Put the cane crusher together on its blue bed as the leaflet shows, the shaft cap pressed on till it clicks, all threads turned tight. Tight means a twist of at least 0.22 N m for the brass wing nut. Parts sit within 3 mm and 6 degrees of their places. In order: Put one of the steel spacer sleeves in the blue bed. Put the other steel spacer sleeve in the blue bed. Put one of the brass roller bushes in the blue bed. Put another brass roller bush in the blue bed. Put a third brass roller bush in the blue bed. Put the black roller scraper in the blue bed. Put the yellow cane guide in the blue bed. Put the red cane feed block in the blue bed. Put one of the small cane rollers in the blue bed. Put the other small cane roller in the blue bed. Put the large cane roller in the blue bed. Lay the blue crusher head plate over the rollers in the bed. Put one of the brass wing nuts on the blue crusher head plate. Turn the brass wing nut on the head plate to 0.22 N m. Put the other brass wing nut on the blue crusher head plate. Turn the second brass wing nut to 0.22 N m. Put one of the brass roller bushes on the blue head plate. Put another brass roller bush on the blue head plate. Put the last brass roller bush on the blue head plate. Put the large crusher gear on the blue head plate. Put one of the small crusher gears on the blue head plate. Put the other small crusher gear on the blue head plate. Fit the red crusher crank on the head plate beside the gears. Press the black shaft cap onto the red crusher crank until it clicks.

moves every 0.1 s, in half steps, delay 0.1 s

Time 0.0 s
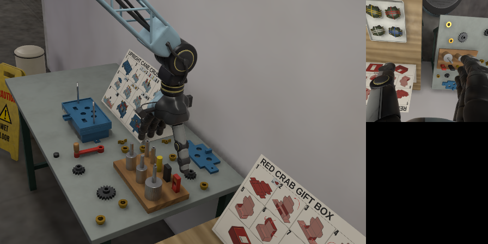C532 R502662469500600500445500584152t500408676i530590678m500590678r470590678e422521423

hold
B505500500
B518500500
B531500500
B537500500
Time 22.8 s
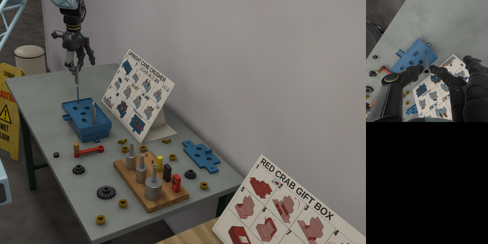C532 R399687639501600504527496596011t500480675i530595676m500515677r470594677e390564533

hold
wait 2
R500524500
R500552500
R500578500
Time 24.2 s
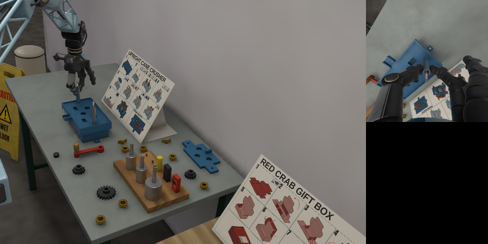C532 R399712639501600504527496596011t500480675i530595676m500515677r470594677e391578540

hold
Rt500508497m500488496
Rt500499500m500499500
Rm500501500
hold
Rt500500499m500500499
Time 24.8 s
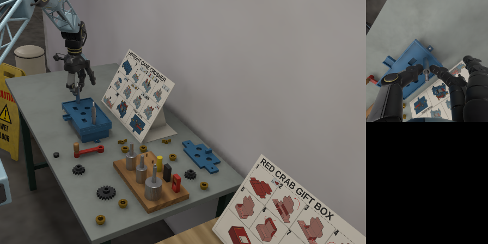C532 R399712639501600504527496596014t500479675i530595676m500516678r470594677e391578540

R501498498t500499500m500501500
R501496498t500495500i500502499m500505500r500502499
R501494498t500490500i500515492m500511500r500516491
R501484498t500492500i500517491m500509500r500523487
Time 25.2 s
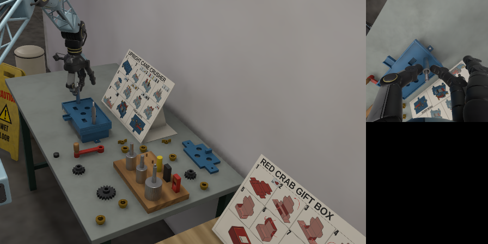C532 R399712639501600504527496596020t500476675i530596676m500519678r470595676e391577540

R500474500t500496500i500516490r500523485
R500460500i500515489r500515489
R500456500i500513490r500509493
R500470500i500509493r500506495
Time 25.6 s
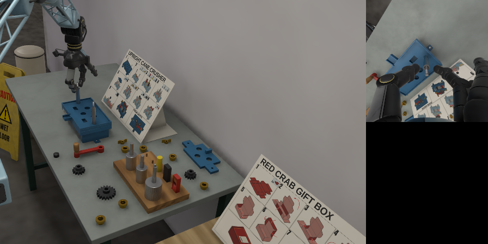C532 R399706639501600504527496596033t500470675i530616663m500527678r470620661e391575539

Ri500506496
R500500500
hold
hold
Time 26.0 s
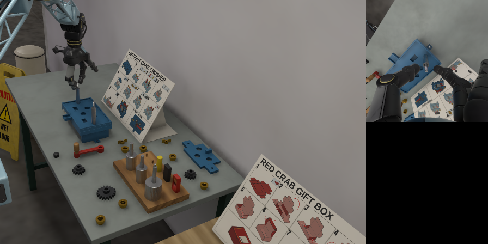C532 R399703639501600504527496596033t500470675i530624657m500527678r470624657e391573538

hold
Rt500497502m500503502
Rt500482506m500518505
Rt500459506m500541505
Rt500444500m500549501
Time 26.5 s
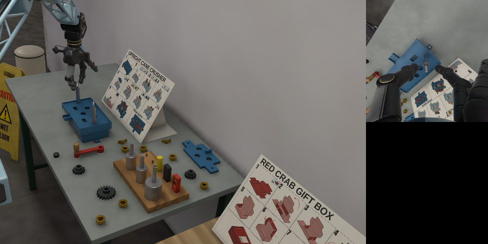C532 R399703639501600504527496596051t500462679i530624657m500536681r470624657e391573538

Rt500452495m500546495
Rt500470494m500529494
Rt500486495
Rt500493498
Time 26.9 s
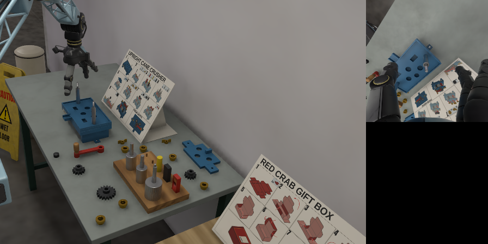C532 R399703639501600504527496596152t500412678i530624657m500588679r470624657e391573538

Rt500497499
R500488496t500502499m500496500
R503470490500502500500t500507500m500493500
R510454469500506500500t500509499m500490500
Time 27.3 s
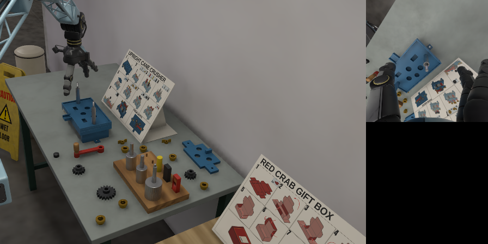C532 R399702638501600504527496596152t500410677i530624657m500588678r470624657e391572538

R520446438500512500500t500510499m500490499
R530452413499518502500t500510499m500490499
R533464399497520501500t500508500m500490500
R534482393497522501500t500507500m500489500
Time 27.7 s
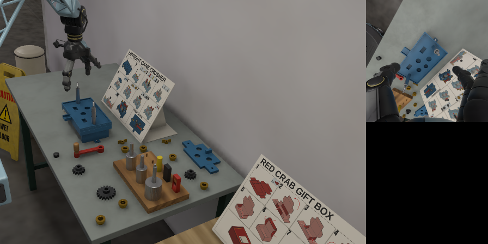C532 R404692625501600504536496593130t500422676i530624657m500575678r470624657e392559529

R534494393497522501500t500506500m500489500
R537500392497522501500t500507500m500488500
R537504392497520501500t500507499m500488500
R534508393497522501500t500508499m500488500
